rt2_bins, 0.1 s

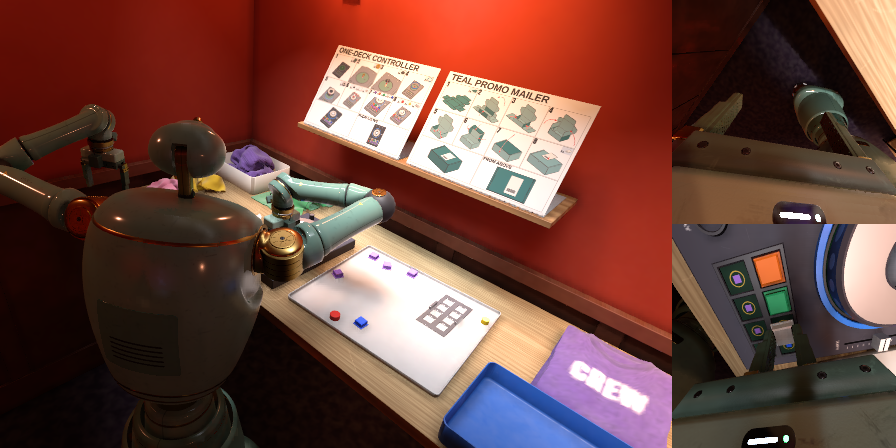R 393 -157 77, 0 0 -100, 84 -54 0, 25. L 367 399 199, 0 1 -100, 0 -100 -1, 110. Base. Camera -717 -454 826, 87 10 -49, 18 -98 11

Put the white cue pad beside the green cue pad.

0 128 128 127 128 128 128 255 128 128 128 128 128 128 0 128 128 128
